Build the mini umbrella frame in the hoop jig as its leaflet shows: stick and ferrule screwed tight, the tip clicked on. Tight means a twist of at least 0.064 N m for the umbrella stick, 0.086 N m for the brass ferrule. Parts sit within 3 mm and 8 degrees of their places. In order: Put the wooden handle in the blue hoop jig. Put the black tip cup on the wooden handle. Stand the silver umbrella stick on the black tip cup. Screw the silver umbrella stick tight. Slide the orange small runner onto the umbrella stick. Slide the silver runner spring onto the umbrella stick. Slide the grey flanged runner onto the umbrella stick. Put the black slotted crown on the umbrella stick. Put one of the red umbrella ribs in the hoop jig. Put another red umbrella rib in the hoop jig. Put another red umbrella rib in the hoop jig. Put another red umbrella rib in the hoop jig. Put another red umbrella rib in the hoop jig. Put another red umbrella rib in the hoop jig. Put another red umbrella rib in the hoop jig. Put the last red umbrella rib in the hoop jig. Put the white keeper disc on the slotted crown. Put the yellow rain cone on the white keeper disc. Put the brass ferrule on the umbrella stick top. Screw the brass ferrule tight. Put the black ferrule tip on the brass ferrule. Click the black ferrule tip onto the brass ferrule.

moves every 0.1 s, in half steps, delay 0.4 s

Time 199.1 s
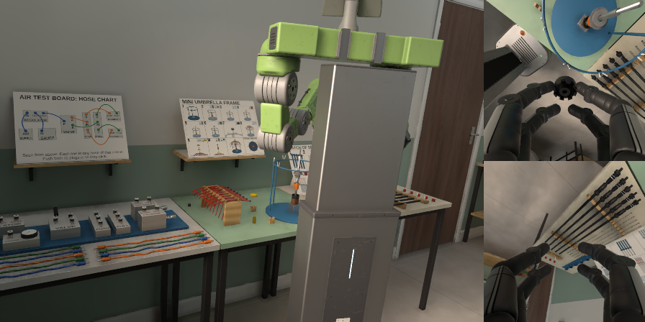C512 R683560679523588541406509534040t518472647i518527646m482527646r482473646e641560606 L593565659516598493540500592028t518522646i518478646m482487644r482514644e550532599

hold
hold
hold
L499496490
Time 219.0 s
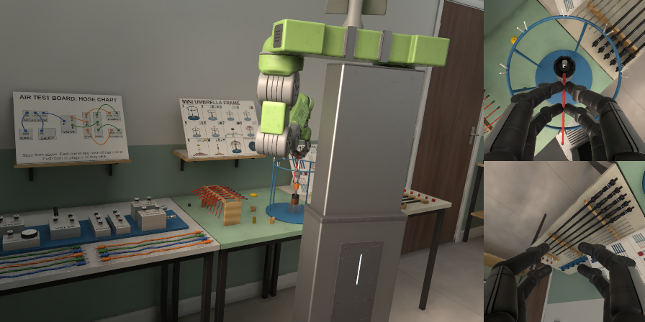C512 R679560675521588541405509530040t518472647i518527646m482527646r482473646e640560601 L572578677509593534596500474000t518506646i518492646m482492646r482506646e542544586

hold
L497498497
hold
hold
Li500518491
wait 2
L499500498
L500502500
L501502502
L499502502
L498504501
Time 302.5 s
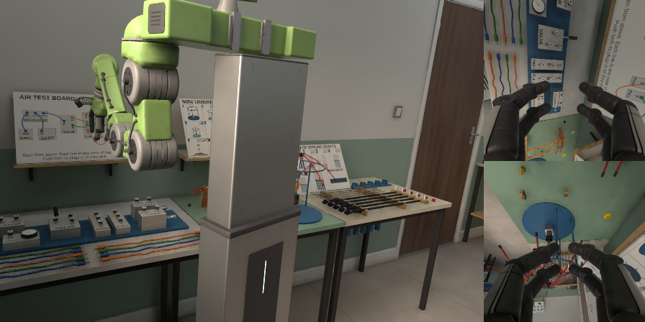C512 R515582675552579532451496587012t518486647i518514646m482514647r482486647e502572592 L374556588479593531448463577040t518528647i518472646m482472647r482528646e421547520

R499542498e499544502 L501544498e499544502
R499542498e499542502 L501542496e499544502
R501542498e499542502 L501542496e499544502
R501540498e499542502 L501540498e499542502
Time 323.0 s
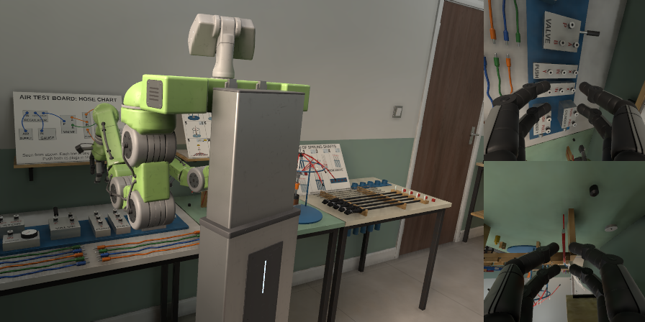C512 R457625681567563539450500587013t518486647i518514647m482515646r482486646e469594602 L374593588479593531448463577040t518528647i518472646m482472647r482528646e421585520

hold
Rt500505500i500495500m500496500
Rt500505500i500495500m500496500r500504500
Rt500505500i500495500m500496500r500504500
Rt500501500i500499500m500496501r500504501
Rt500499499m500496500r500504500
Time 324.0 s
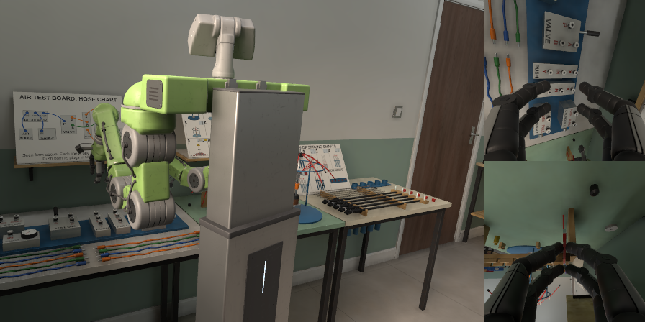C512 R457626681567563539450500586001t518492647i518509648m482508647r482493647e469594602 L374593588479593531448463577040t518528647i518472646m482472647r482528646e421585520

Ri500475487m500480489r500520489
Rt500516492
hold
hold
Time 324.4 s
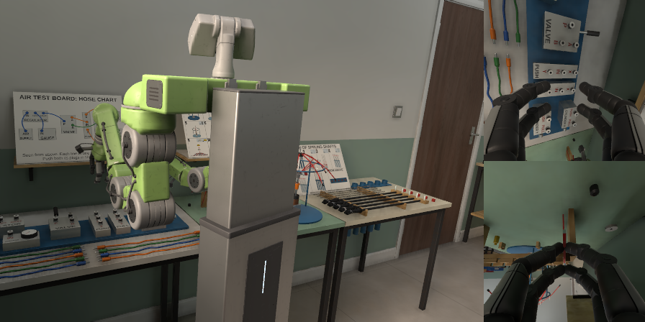C512 R457626681567563539450500586000t518493647i518508647m482506646r482494646e469594602 L374593588479593531448463577040t518528647i518472646m482472647r482528646e421585520

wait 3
R502498499
hold
hold
R502498499
hold
hold
R501494498503500495500
R499490498507500489500
R499486498510500484500
R501482496511500482500
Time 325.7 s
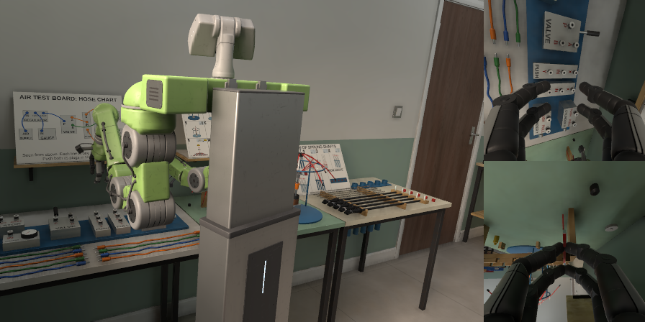C512 R457626681567563539450500586000t518494646i518508647m482506645r482495645e469594602 L374593588479593531448463577040t518528647i518472646m482472647r482528646e421585520

R506484493507500487500
R509486490504500493500
R516490479
R521490468
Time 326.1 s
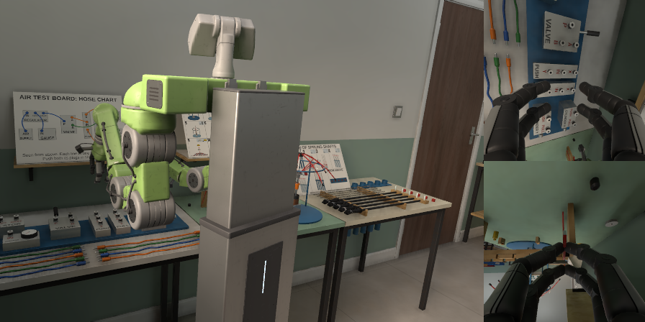C512 R457624682571557541450500587000t518494646i518508647m482506645r482495645e468594602 L374593588479593531448463577040t518528647i518472646m482472647r482528646e421585520

R525494459
R526494455
R527496453502502499500
R527496453
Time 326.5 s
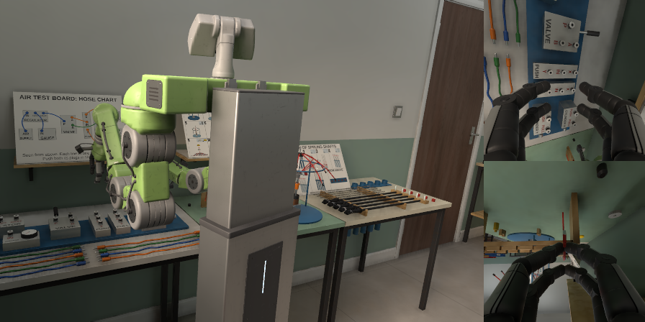C512 R459621680574551543450500586000t518494646i518508647m482506645r482495645e468595599 L374593588479593531448463577040t518528647i518472646m482472647r482528646e421585520

R526496455
R526494455
R527486459
R526474470
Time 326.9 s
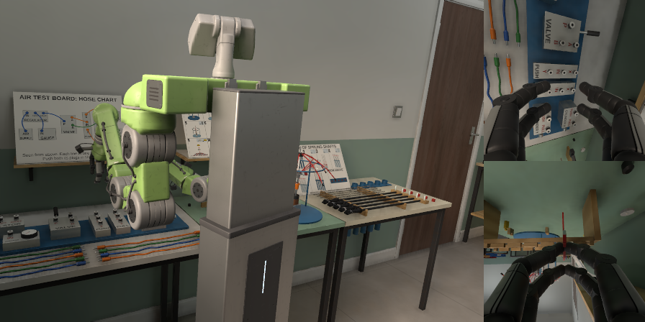C512 R464620671574551544449499586000t518494646i518508647m482506645r482495645e474601592 L374593588479593531448463577040t518528647i518472646m482472647r482528646e421585520

R521464483
R516458496
R512454501
R515450504
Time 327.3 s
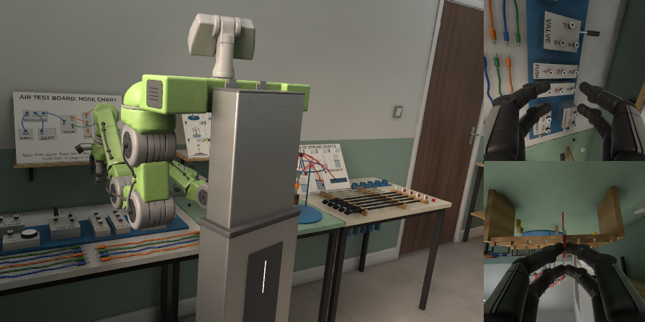C512 R469618662574550544449499586000t518494646i518508647m482506645r482495645e480605585 L374593588479593531448463577040t518528647i518472646m482472647r482528646e421585520

R526436511498498501500
R538420520495496505500
R555416533489492510500
R569424543484486512500
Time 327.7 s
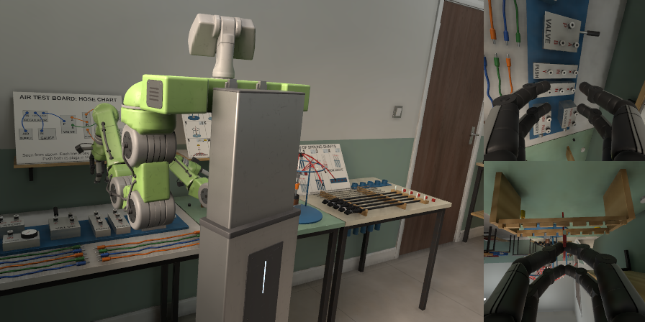C512 R473610660575550544450499586000t518494646i518508647m482506645r482495645e482602584 L374593588479593531448463577040t518528647i518472646m482472647r482528646e421585520

R578430549482482514500
R582432550482482514500
R585434547484484512500
R587436545487486511500
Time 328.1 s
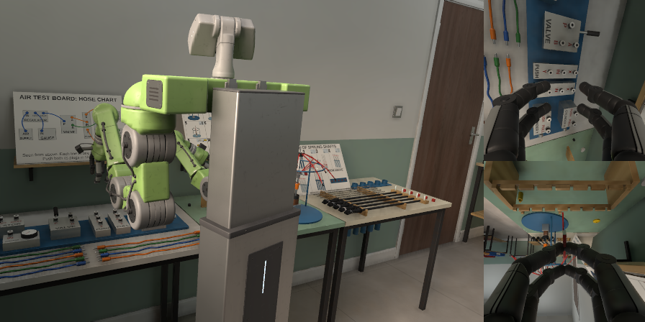C512 R480595665571555544447501585000t518494646i518508647m482506645r482495645e483597588 L374593588479593531448463577040t518528647i518472646m482472647r482528646e421585520

R588440543492488508500
R591444540494490507500
R593444541495492505500
R593444541495492505500
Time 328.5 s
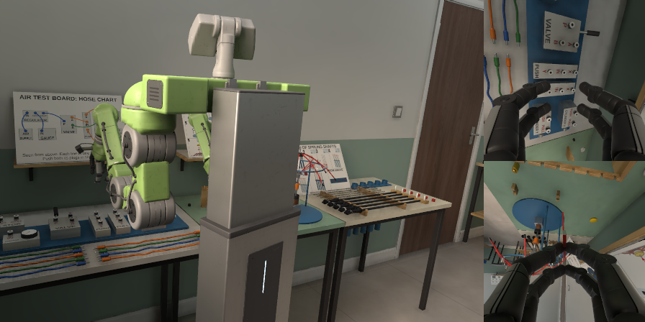C512 R497582675559568544437506577000t518494646i518508647m482506645r482495645e490589597 L374593588479593531448463577040t518528647i518472646m482472647r482528646e421585520

R591444540492490506500
R593446541492488508500
R593446541489484510500
R593446541487480511500
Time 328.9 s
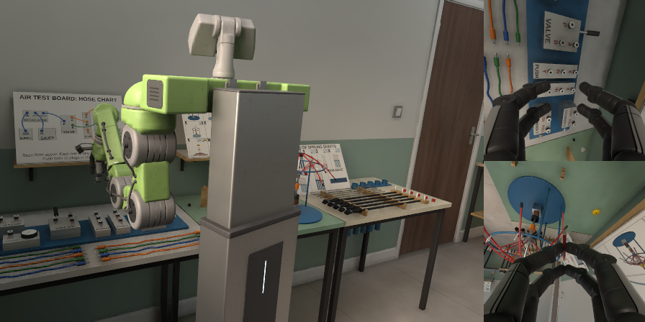C512 R516570685552574543431507572000t518494646i518508647m482506645r482495645e498581608 L374593588479593531448463577040t518528647i518472646m482472647r482528646e421585520

R595448541484476514500
R598454538483474516500
R603468533483472516500
R606480528485470517500
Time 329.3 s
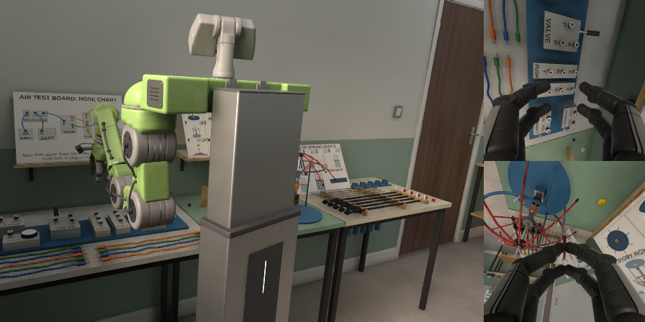C512 R536559694544580541424508565000t518494646i518508647m482506645r482495645e510568618 L374593588479593531448463577040t518528647i518472646m482472647r482528646e421585520

R609492524485470517500
R606500521488472515500
R586516512491478512500
R558534501494484509500e536458482 Le499502502
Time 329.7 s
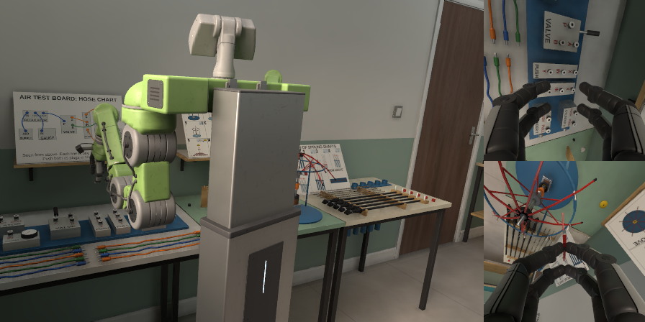C512 R556551703528589536413507549000t518494646i518508647m482506645r482495645e528549627 L374593588479593531448463577040t518528647i518472646m482472647r482528646e421585520

R525556492
R502572484
R493580480
R493574480500500500500
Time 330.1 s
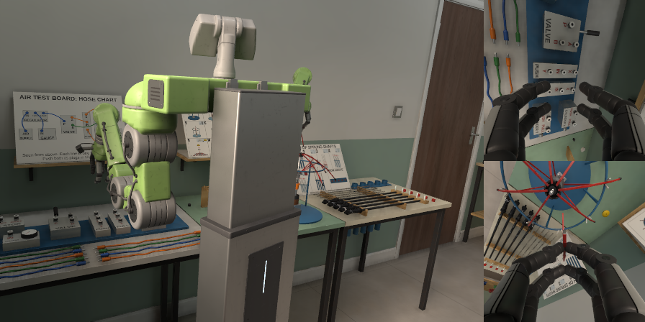C512 R577551707511595530405501530000t518494646i518508647m482506645r482495645e545536631 L374593588479593531448462577040t518528647i518472646m482472647r482528646e421585520

R496558484
R497538487
R498516491
hold
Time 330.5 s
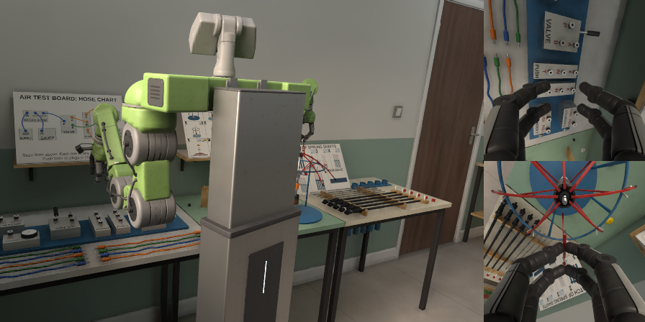C512 R580565705508595529404500527000t518494646i518508647m482506645r482495645e546544626 L374593588479593531448463577040t518528647i518472646m482472647r482528646e420585520

R499498498
hold
hold
hold
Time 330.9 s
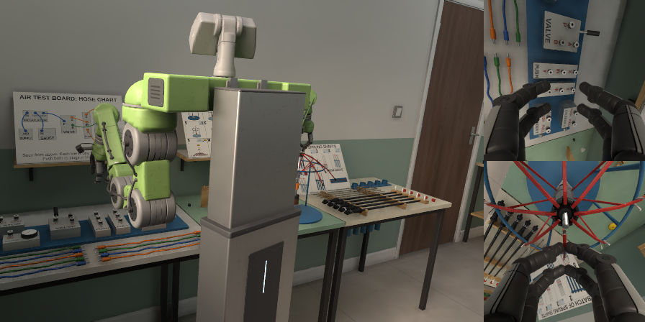C512 R580574703508595529404500527000t518494646i518508647m482506645r482495645e546553624 L374593588479593531448463577040t518528647i518472646m482472647r482528646e421585520

hold
R497496495
hold
R499498496
hold
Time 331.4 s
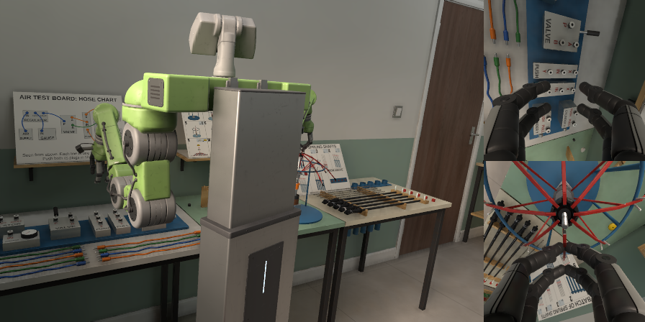C512 R579574703508595529404500527000t518494646i518508647m482506645r482495645e546553625 L374593588479593531448463577040t518528647i518472646m482472647r482528646e421585520

hold
R500502494500496500500
R499506489500494500500
R498508491
R498508493
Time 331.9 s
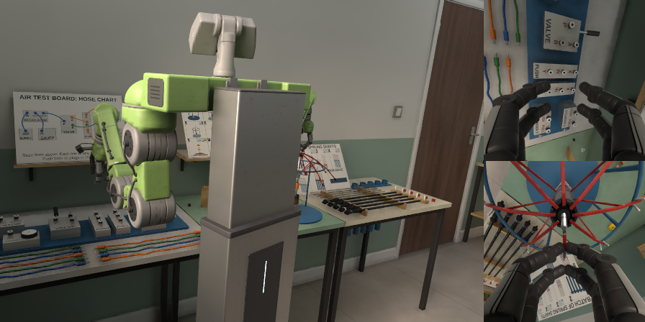C512 R579574703508595529404500527000t518494646i518508647m482506645r482495645e545553624 L374593588479593531448463577040t518528647i518472646m482472647r482528646e421585520

hold
hold
hold
R499500496
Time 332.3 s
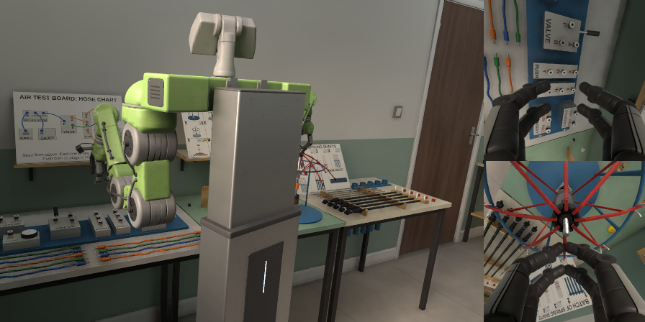C512 R579576702507595529403500525000t518494646i518508647m482506645r482495645e545554624 L374593588479593531448463577040t518528647i518472646m482472647r482528646e421585520

R500502494
R498502491
R498502491
R499504496
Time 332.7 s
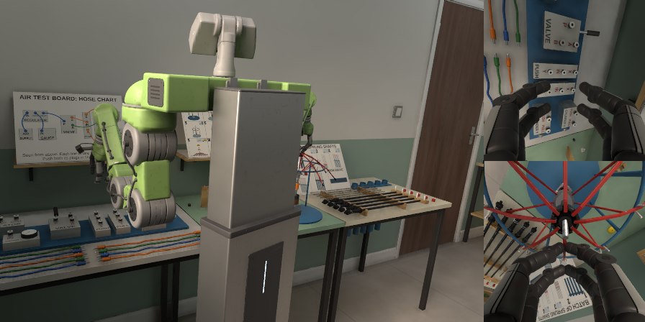C512 R579576702507595529403500525000t518494646i518508647m482506645r482495645e545555623 L374593588479593531448463577040t518528647i518472646m482472647r482528646e421585520

R502506499
R502504501
R502502501
hold
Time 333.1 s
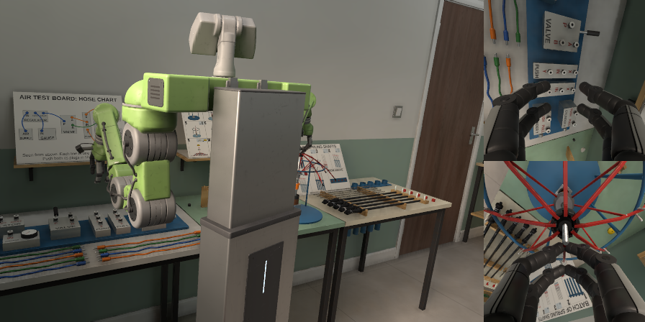C512 R579577701507595529403500525000t518494646i518508647m482506645r482495645e545556623 L374593588479593531448463577040t518528647i518472646m482472647r482528646e421585520

hold
hold
hold
R499498498500502500500
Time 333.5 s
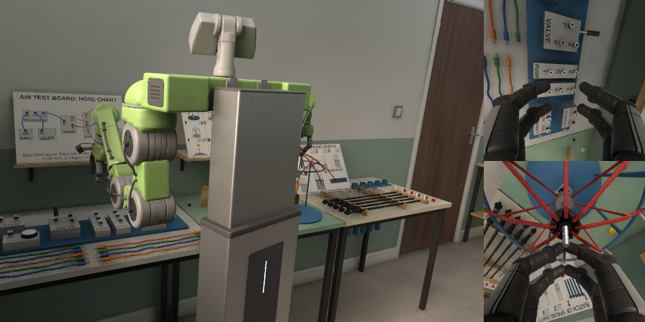C512 R579578701507595529403500525000t518494646i518508647m482506645r482495645e545557623 L374593588479593531448463577040t518528647i518472646m482472647r482528646e421585520

hold
R499498498500504500500
hold
R497498495
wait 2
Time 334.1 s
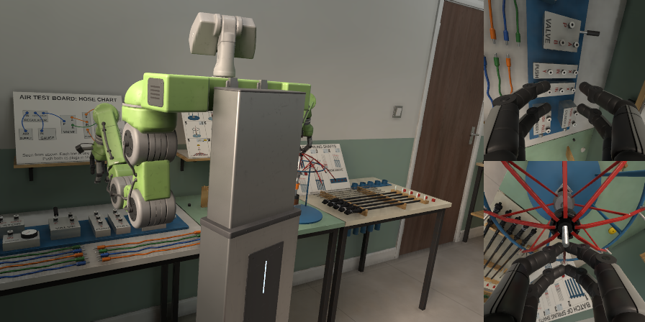C512 R579578701507596529403500526000t518494646i518508647m482506645r482495645e545557623 L374593588479593531448463577040t518528647i518472646m482472647r482528646e421585520

hold
hold
R499500496500502500500
hold
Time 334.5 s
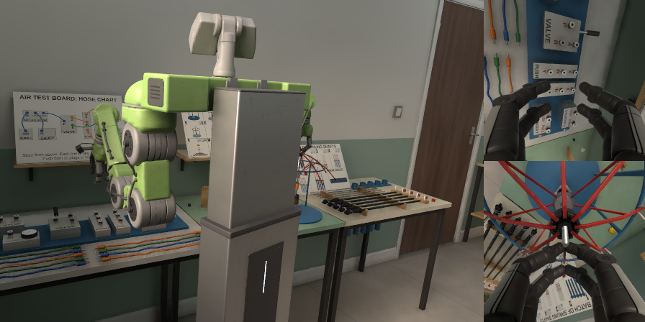C512 R578578701508596529404500527000t518494646i518508647m482506645r482495645e545557623 L374593588479593531448463577040t518528647i518472646m482472647r482528646e421585520

R497498495500502500500
R497498495500502500500
R497500495500504500500
hold
R499498498502504501500
hold
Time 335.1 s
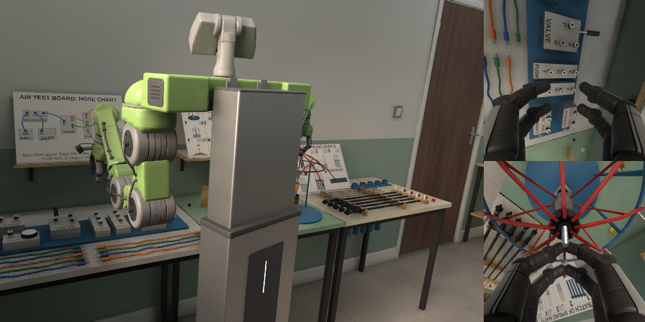C512 R578578701508596528404500528000t518494646i518508647m482506645r482495645e544557623 L374593588479593531448463577040t518528647i518472646m482472647r482528646e421585520

R499500498
hold
hold
hold
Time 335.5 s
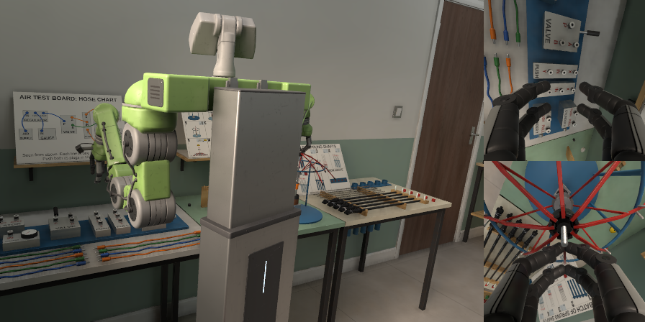C512 R578578701509596528405500530000t518494646i518508647m482506645r482495645e544557623 L374593588479593531448463577040t518528647i518472646m482472647r482528646e421585520

hold
R499500498500502500500
hold
R499500498500502500500
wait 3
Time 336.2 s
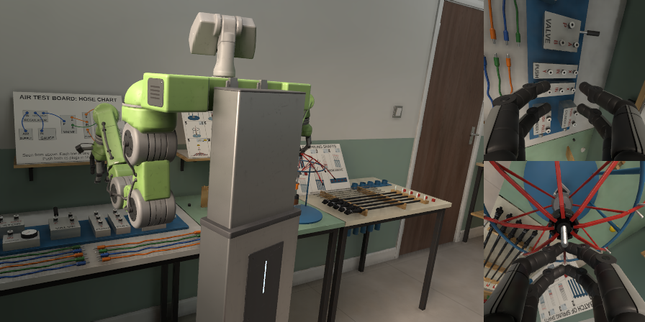C512 R578578701509595528405500531000t518494646i518508647m482506645r482495645e544558623 L374593588479593531448463577040t518528647i518472646m482472647r482528646e421585520

R499500498500502500500
hold
R497500497500502500500
hold
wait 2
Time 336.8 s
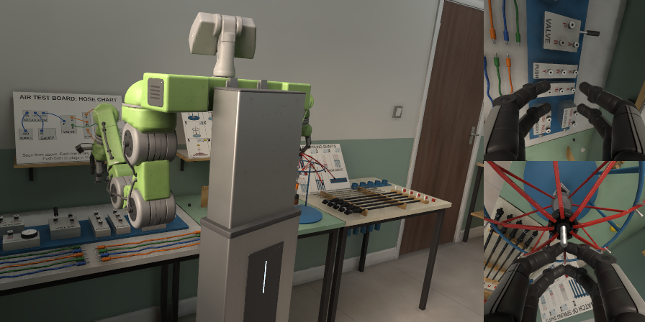C512 R578578701509596528405500532000t518494646i518508647m482506645r482495645e544558623 L374593588479593531448463577040t518528647i518472646m482472647r482528646e421585520

R501500496
R503500497500496500500
R505500497500492500500
R507498498502492501500
R507498498502492501500
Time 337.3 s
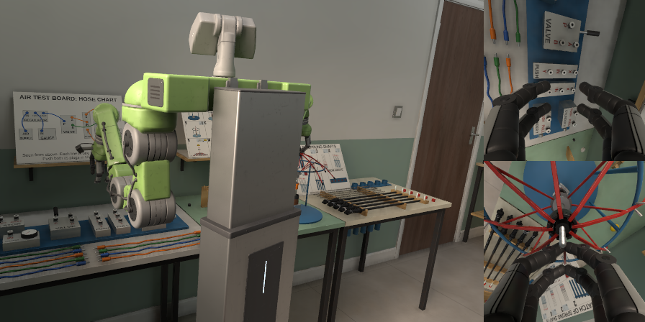C512 R577578701510596528406500533000t518494646i518508647m482506645r482495645e543558623 L374593588479593531448463577040t518528647i518472646m482472647r482528646e421585520

R506500500500494500500
R502500499500496500500
hold
hold
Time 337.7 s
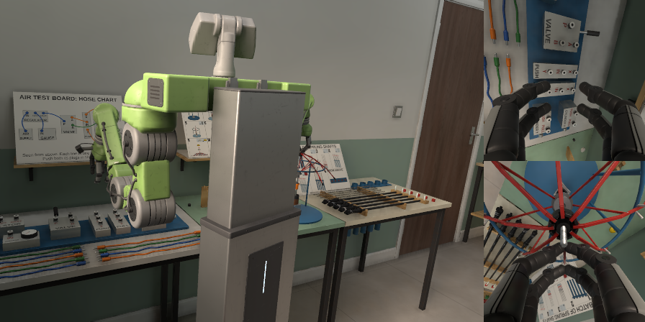C512 R578578701508596528404500529000t518494646i518508647m482506645r482495645e544557623 L374593588479593531448463577040t518528647i518472646m482472647r482528646e421585520

R501498496
Rt500508496i500487494m500490495r500510495
Rt500499500i500499500m500499500r500501500
Ri500501500m500501500r500499500
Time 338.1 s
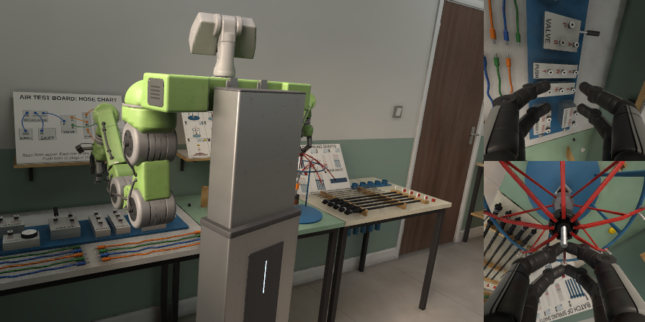C512 R579578701507596529403499526000t518494646i518508647m482506645r482495645e545557623 L374593588479593531448463577040t518528647i518472646m482472647r482528646e421585520

Rt500499500i500502500m500501500r500499500
Rt500499500i500502500m500502500r500498500
Rt500498500i500502500m500502500r500498500
Rt500497500i500503500
Rr500498500
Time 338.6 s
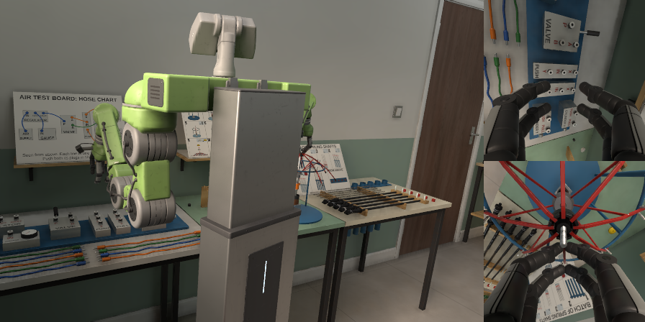C512 R579578701507596529403499526002t518492647i518509647m482507646r482493646e545557623 L374593588479593531448463577040t518528647i518472646m482472647r482528646e421585520

Rm500502500r500497500
Rt500499500m500502501
Rm500503501r500497501
hold
R499494496t500498500i500501499m500503500r500497501
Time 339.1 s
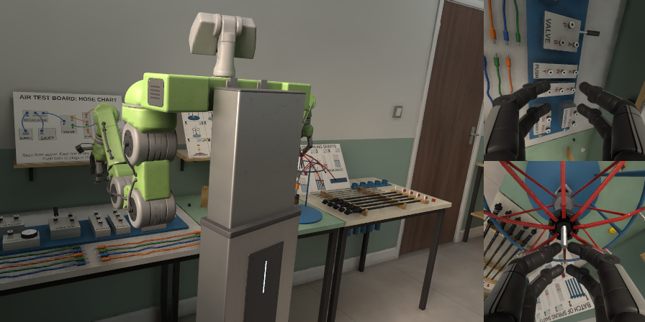C512 R579578701507596529403499526009t518488647i518513647m482510646r482491646e545557623 L374593588479593531448463577040t518528647i518472646m482472647r482528646e421585520

R499490496
R500484494500498500500t500495500i500504500m500505500r500495500
R498476491500494500500t500491500i500509500m500510500r500490500
R498472491500488500500t500486500i500514500m500514500r500486500
R500472494501482498500t500487500i500514500m500514500r500486500
R498478491500480500500
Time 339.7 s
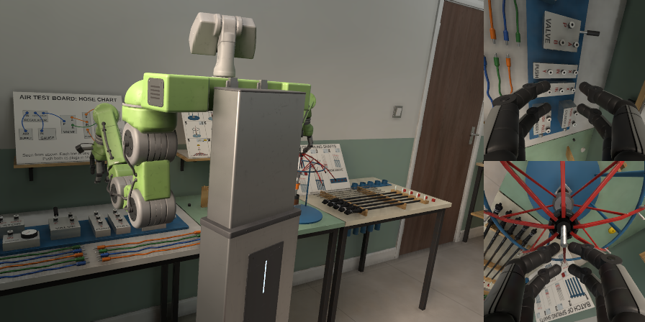C512 R579578701507595529403499526011t518486647i518513647m482513647r482487647e545557623 L374593588479593531448463577040t518528647i518472646m482472647r482528646e421585520

R496486484500478500500
R493492480500476500500
R490496475500474500500
R488498474500476500500
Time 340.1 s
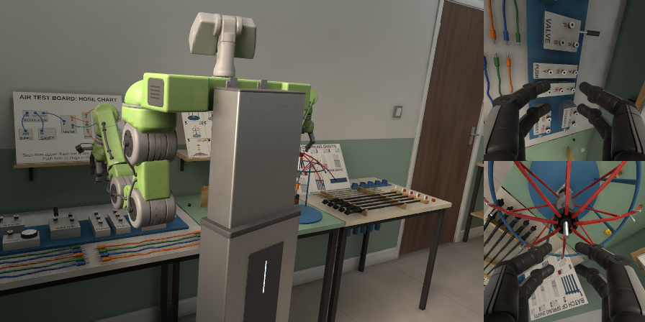C512 R578573700506595529402500520032t518475647i518523647m482524647r482476647e546553623 L374593588479593531448463577040t518528647i518472646m482472647r482528646e421585520

R490500475500476500500
R491500477500478500500
R494498482498484501500
R495498486498490501500
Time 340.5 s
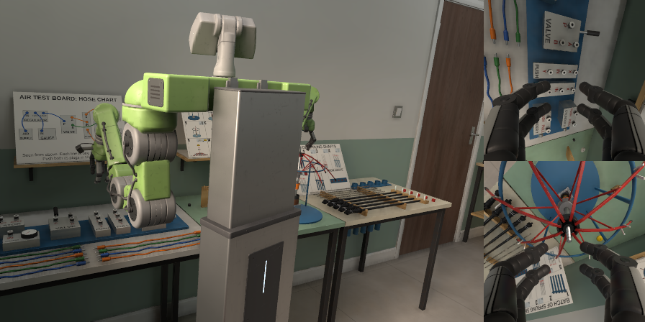C512 R577571697500595530400500501045t518470647i518530647m482531647r482470647e546552620 L374593588479593531448463577040t518528647i518472646m482472647r482528646e421585520

hold
hold
hold
R501504498500502500500m500499500r500501500
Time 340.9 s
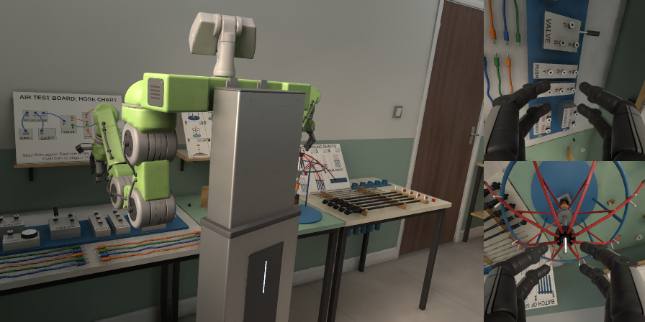C512 R575572693496596529401500486045t518470647i518530647m482531647r482469647e546552617 L374593588479593531448463577040t518528647i518472646m482472647r482528646e421585520

R500512500502504501500
R500516500502506501500
R501518498500506500500
R501514498
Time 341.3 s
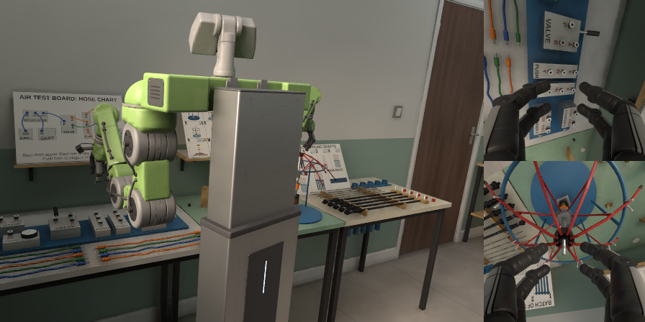C512 R575571692495596529401500484045t518470647i518530647m482531647r482469647e546551616 L374593588479593531448463577040t518528647i518472646m482472647r482528646e421585520

R499510496
hold
hold
hold
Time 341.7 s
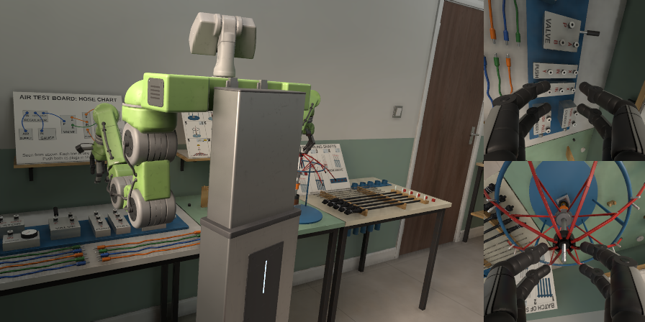C512 R575575693496596529401500488045t518470647i518530647m482530647r482470647e545555616 L374593588479593531448463577040t518528647i518472646m482472647r482528646e421585520

R501498498t500506500i500495500m500495500r500505500
hold
Rt500506500i500495500m500495500r500505500
Rt500506500i500495500m500495500r500505500
Ri500495500m500495500r500505500
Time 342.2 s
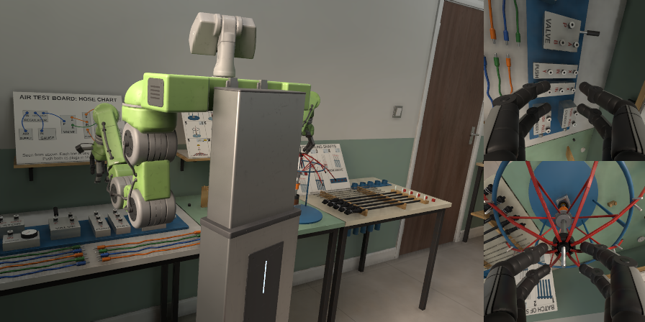C512 R575576693496596529401500488045t518470647i518530647m482530647r482470647e545556616 L374593588479593531448463577040t518528647i518472646m482472647r482528646e421585520

Rt500503499i500496499m500497499r500503499
Rt500506498i500491497m500493498r500507498
Rt500509496i500486495m500489496r500511496
Rt500510497
